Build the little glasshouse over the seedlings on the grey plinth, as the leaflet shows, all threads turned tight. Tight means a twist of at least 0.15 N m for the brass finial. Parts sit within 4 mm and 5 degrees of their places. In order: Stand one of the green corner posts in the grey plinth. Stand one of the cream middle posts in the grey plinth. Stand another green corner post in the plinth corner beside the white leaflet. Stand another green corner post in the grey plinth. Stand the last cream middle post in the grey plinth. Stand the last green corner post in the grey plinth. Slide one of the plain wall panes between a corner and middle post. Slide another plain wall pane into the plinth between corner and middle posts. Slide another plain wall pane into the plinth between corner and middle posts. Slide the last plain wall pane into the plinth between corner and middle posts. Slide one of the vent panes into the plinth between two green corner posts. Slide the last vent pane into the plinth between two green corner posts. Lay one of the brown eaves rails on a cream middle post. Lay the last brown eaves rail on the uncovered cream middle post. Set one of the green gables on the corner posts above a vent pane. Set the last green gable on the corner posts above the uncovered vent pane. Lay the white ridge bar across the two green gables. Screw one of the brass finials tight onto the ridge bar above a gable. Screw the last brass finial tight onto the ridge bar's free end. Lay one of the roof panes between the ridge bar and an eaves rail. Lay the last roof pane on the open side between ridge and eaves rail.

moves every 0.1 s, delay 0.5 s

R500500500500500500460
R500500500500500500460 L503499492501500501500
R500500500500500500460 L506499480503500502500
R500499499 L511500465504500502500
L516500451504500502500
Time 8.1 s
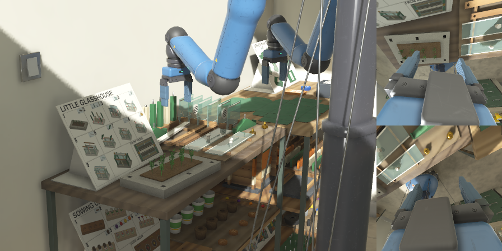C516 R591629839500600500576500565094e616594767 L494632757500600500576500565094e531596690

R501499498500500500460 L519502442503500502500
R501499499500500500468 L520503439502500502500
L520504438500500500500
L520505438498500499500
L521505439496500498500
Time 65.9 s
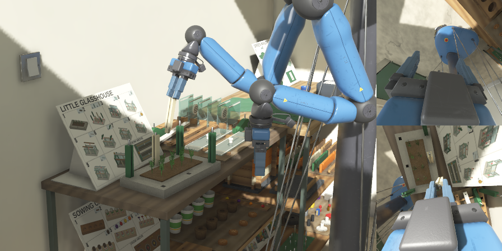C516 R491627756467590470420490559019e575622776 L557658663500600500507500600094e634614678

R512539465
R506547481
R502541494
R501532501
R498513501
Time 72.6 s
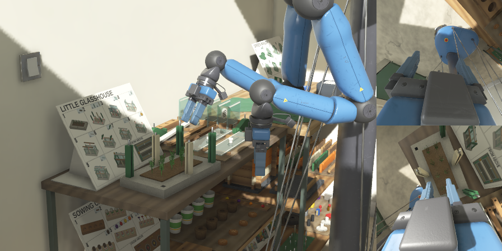C516 R503643739460585467436500577035e597626777 L557658663500600500507500600094e634614678

R467497553502526490500
R466497552501526492500
R466499550500525492500
R465501549499523491500
R465504546498520490500
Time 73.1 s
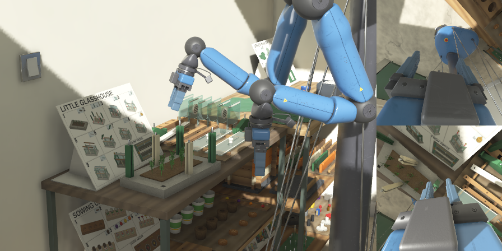C516 R488639770468594492477501597035e577623776 L557658663500600500507500600094e634614678

R466507542497518489500
R469512537497515491500
R472518532498511495500
R482521520499507498500
R492520508499504499500
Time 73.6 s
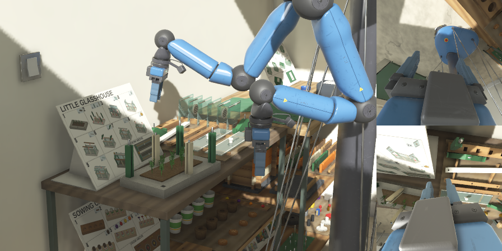C516 R470639798485599503524501597035e551612785 L557658663500600500507500600094e634614678

R498513501
hold
hold
hold
R500507499501500501500
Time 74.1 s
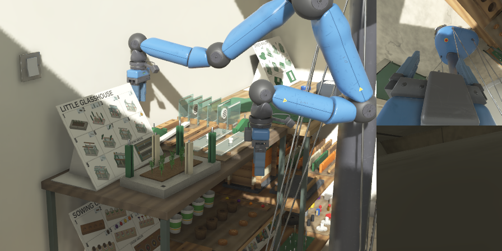C516 R455647816500600500548500588035e532594795 L557658663500600500507500600094e634614678

R500513499501499501500
R500517499500499501500
R500517499
R500513500
R500507500
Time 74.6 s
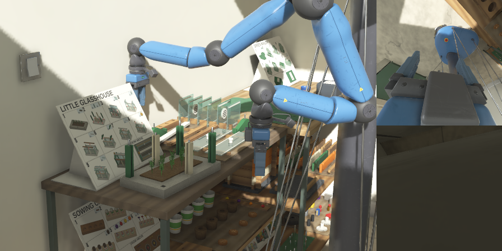C516 R455650816501600499549500587035e531593796 L557658663500600500507500600094e634614678

R500503500
hold
hold
R500499500500500500465
hold
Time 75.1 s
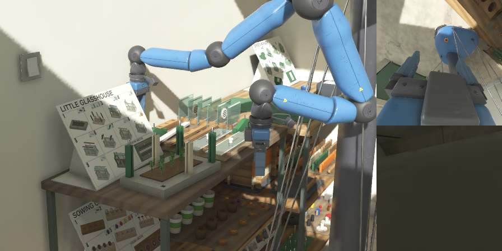C516 R454658816499600500548500588035e532594795 L557658663500600500507500600094e634614678

R500500500
hold
hold
hold
R500499500
R500495500
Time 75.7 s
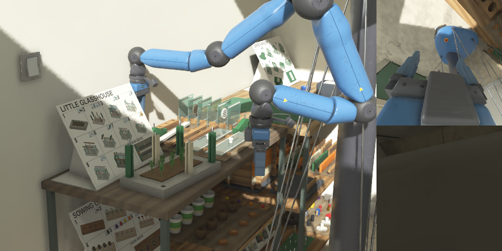C516 R454659816499600500548500588024e532594795 L557658663500600500507500600094e634614678

R501489500
R501483500
R501481500
R500485500
R500492499
R500496500
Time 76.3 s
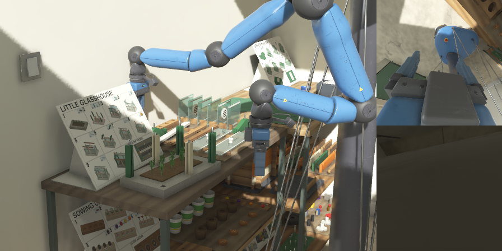C516 R454657816499600500548500588020e532594795 L557658663500600500507500600094e634614678

R500499500
hold
hold
R507488499
R513476497500500501500
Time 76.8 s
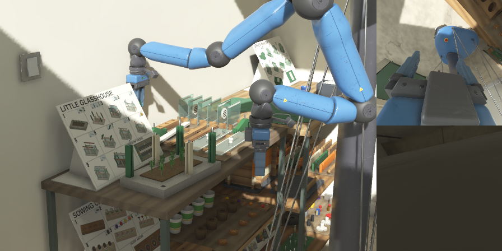C516 R454650816499600500548500588020e532594795 L557658663500600500507500600094e634614678

R520474493501501504500
R527476488502501507500
R530478484503501509500
R531479477503501512500
R532480469502500515500
R532482459501500516500
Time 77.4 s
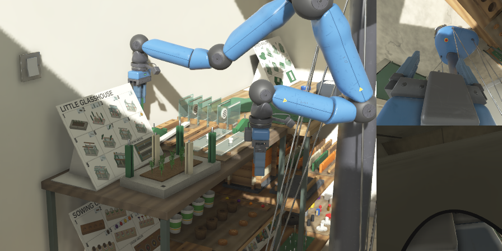C516 R457645816498600500548501588020e534597795 L557658663500600500507500600094e634614678

R531484450499501514500
R529486444497501511500
R525488440495500508500
R520492437493500506500
R517494435492500503500
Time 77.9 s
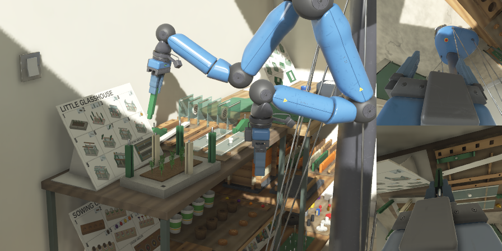C516 R473633805477597505548507587020e555614787 L557658663500600500507500600094e634614678

R514496434491500501500
R511498433491500499500
R507500432492499498500
R505502432493499496500
R502505432494500494500
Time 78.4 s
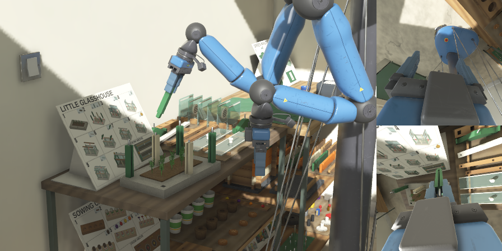C516 R488626774459591500547522586020e574622776 L557658663500600500507500600094e634614678

R500506433496500492500
R497509434498500490500
R494512435500501489500
R493515441504501487500
R492518450507501486500
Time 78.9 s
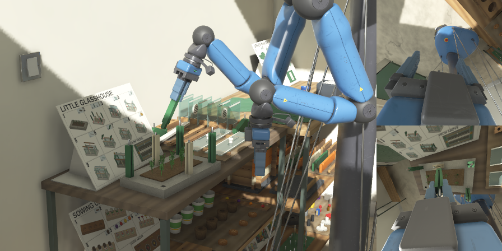C516 R493625738461591487547532582020e574622768 L557658663500600500507500600094e634614678

R490521457508501486500
R488527465507501488500
R487534472506500492500
R491534483503500496500
R496530493
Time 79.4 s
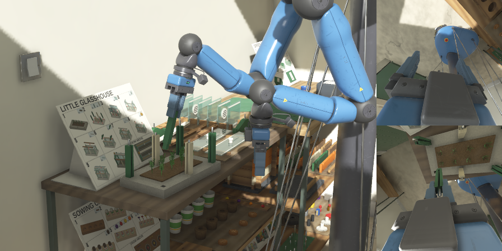C516 R491632700482598490555519581020e557610746 L557658663500600500507500600094e634614678

R498519498
R500507500500500500500
hold
hold
hold
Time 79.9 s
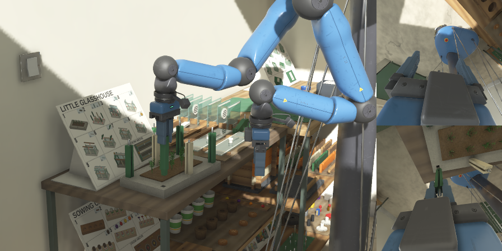C516 R486647686499600501557500582020e548598736 L557658663500600500507500600094e634614678

R499501500
R498503499499501500500
R499504499
R500505500
R500505500
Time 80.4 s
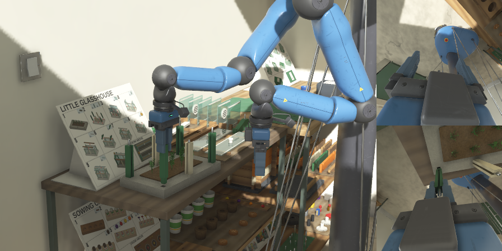C516 R485652685499600501557500582020e548598736 L557658663500600500507500600094e634614678

R500505500
R500504500
R500504499
R500504499
R500505499
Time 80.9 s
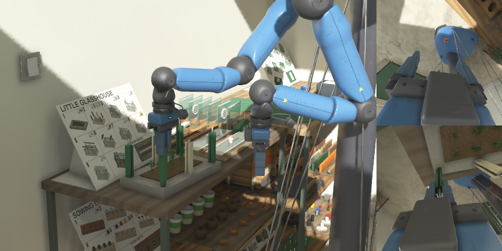C516 R485654685499600500558501581020e548598736 L557658663500600500507500600094e634614678

R499505500
R499504500
R500504499
R500505499
hold
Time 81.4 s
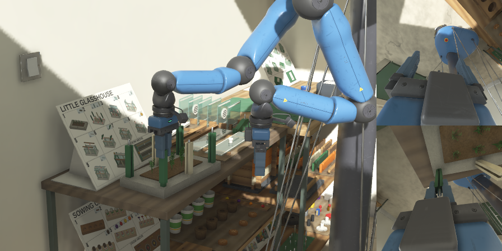C516 R485657685499600500558500581020e547598735 L557658663500600500507500600094e634614678

hold
R500501499499500500513
hold
hold
R500501500
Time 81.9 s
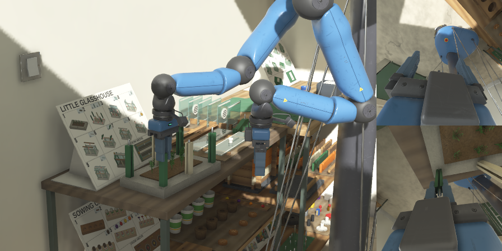C516 R485660685499600500558500581020e547597735 L557658663500600500507500600094e634614678

hold
R500490500
R500476501500500500488
R500467506
R500465514501502501500
R500471531501505502500
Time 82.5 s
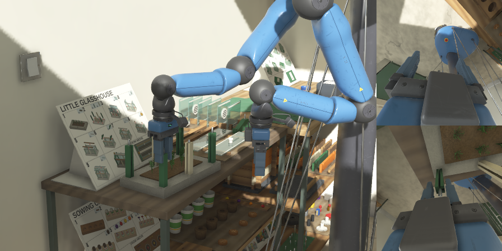C516 R485660685499600500558501581033e547598736 L557658663500600500507500600094e634614678

R499480550501507502500
R499489562500509505500
R499494566498510510500
R500498567499510511500
R501500567501511509500
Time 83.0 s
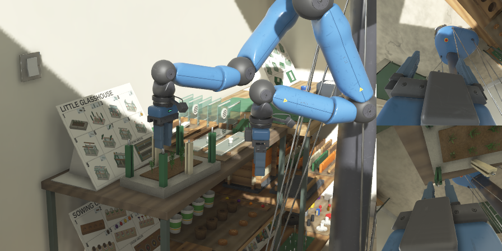C516 R485647688498600500559501581022e548599737 L557658663500600500507500600094e634614678

R502501567502512507500
R502502568503513505500
R503503568505514503500
R503503568505515503500
R504503569505516502500
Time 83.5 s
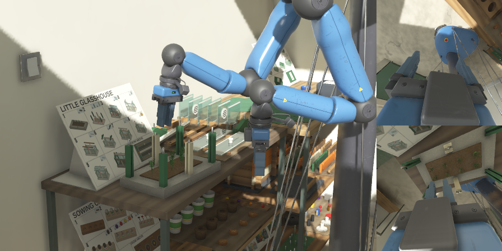C516 R484640720484599499571512570021e558613755 L557658663500600500507500600094e634614678

R505503569506516500500
R506503569507516499500
R506503569506517499500
R507503568506517498500
R507504568506517497500
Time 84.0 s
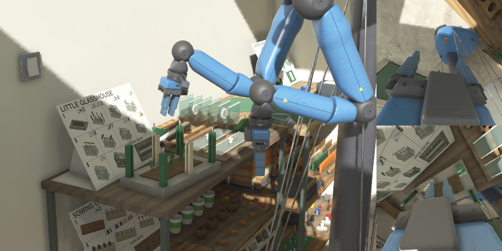C516 R485641756476597509584517551021e569620769 L557658663500600500507500600094e634614678

R507504568505517496500
R508503568505518495500
R509503568505517495500
R509503568505516496500
R508503567505516497500
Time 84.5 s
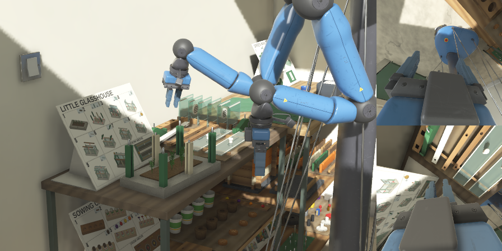C516 R488643794482595525596512524021e571621778 L557658663500600500507500600094e634614678

R508503567505515499500
R508503567505514499500
R509503567505513499500
R509503567505512499500
R509504567505511499500
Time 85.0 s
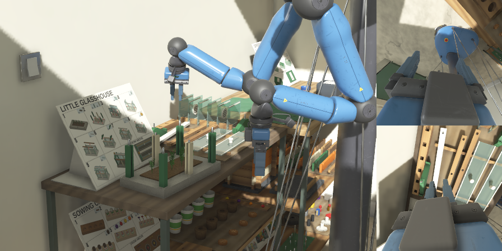C516 R493644830500593535600503493021e564618788 L557658663500600500507500600094e634614678

R508505567504510499500
R508505566504509499500
R508507560503507499500
R508509551503506499500
R506511535
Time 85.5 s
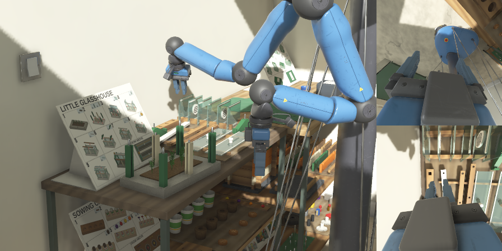C516 R497646867512590542595502468021e557611802 L557658663500600500507500600094e634614678

R502514516501501500500
R500511504
R500504501
hold
R500500500
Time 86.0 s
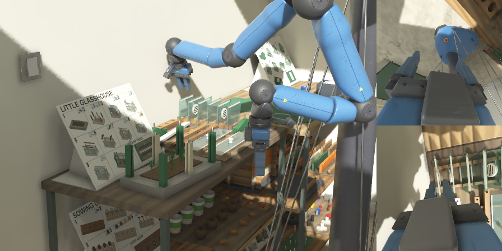C516 R501650900521587544588502453021e549597821 L557658663500600500507500600094e634614678

hold
R501505500
R502510500501501500500
R502514500
R500516500
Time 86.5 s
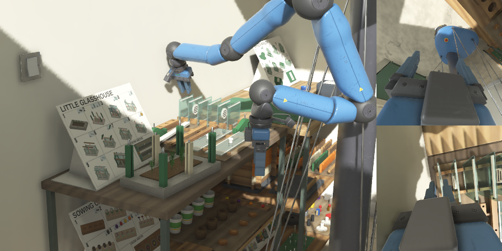C516 R502654904522587544588502452021e547593824 L557658663500600500507500600094e634614678

R500513500
R500509500
R500505500
R500501500
hold
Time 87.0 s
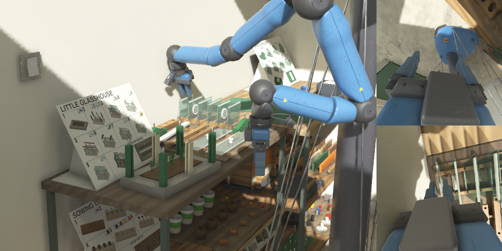C516 R502659904522587545587503451021e547593825 L557658663500600500507500600094e634614678

R500499500500500501480
hold
hold
hold
hold
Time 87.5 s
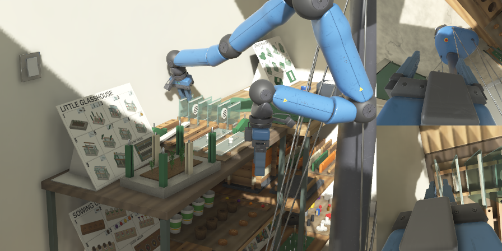C516 R502663904522587545587503451021e546591826 L557658663500600500507500600094e634614678

hold
R500498500
R500494500
R500488500
R500483500
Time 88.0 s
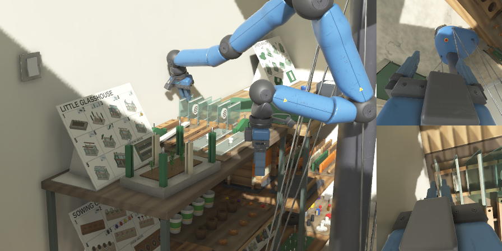C516 R502663904521587545587504451007e546591825 L557658663500600500507500600094e634614678

R500482500
R500486500
R500492500
hold
hold
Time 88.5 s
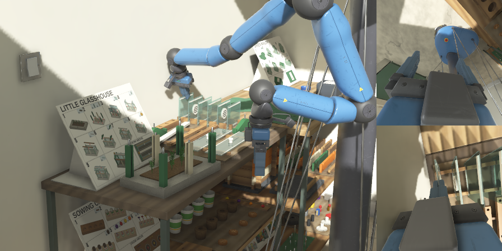C516 R502660904522587545587503452003e547592825 L557658663500600500507500600094e634614678

R499489495500497499500
R497478487500494500500
R494473473500490500500
R492472462500486499500
R490474453500482499500
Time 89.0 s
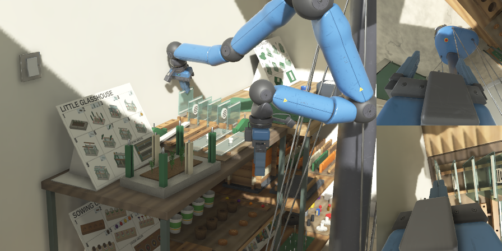C516 R502654904521587545587504451003e548594824 L557658663500600500507500600094e634614678

R488476447500479499500
R486479443500476499500
R486481442499474499500
R486483442499472499500
R485484441500470499500
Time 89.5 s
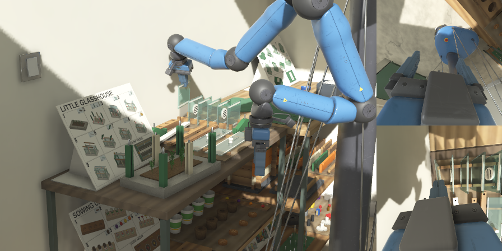C516 R500643894515587548594503465003e552603815 L557658663500600500507500600094e634614678

R485485440500468499500
R485486438499467500500
R485487438499466500500
R485488438500465499500
R486489437500465499500
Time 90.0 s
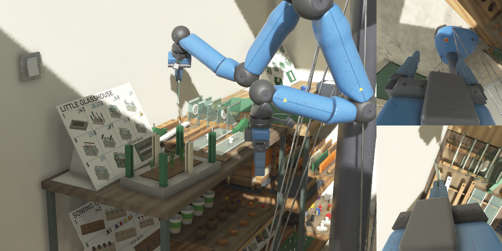C516 R492632863492587549599502511003e560614799 L557658663500600500507500600094e634614678

R486489436499464500500
R486490435499464500500
R487491435500464499500
R487492435500464499500
R488492435499465500500
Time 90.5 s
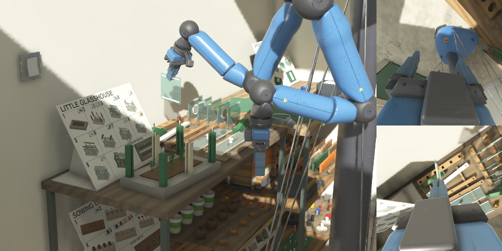C516 R485624830465587536574501568003e567619788 L557658663500600500507500600094e634614678

R488493435499466500500
R489494434500467500500
R490496434500469500500
R490496435499470500500
R490498435499471500500
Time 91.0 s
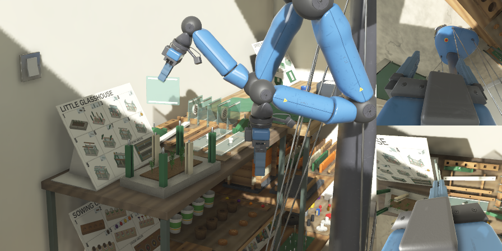C516 R478619795452587507515500599003e566619782 L557658663500600500507500600094e634614678

R490500436500473500500
R490503436500476500500
R491505437499479500500
R492509444499482500500
R493513453499486500500
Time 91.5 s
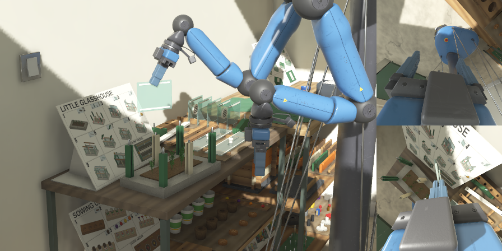C516 R472616759456587479457500590003e559616775 L557658663500600500507500600094e634614678

R496516470499492500500
R499516487500496501500
R500511497
R500504499
hold
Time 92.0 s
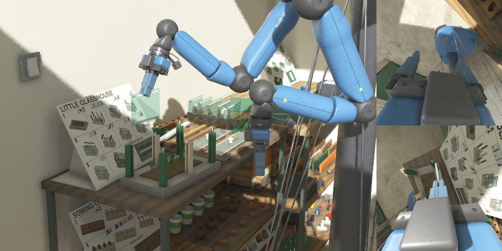C516 R467619726469587462423501564003e550611765 L557658663500600500507500600094e634614678

hold
R500500500
R500501502499500500500
R499501503
R499503503
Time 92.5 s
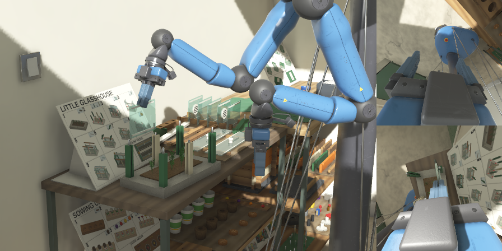C516 R466625718472587460418500557003e550610762 L557658663500600500507500600094e634614678

R499504502
R500505501
R500505500
R501505500
R501505500
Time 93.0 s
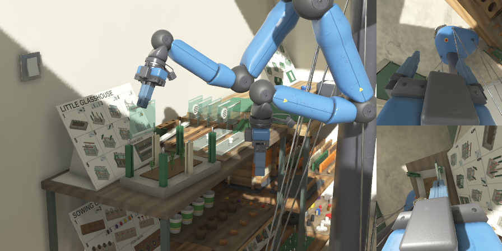C516 R466625718472587459418501557003e550611763 L557658663500600500507500600094e634614678

R500505500
R500505500
R500505500
R500505500
R500505500
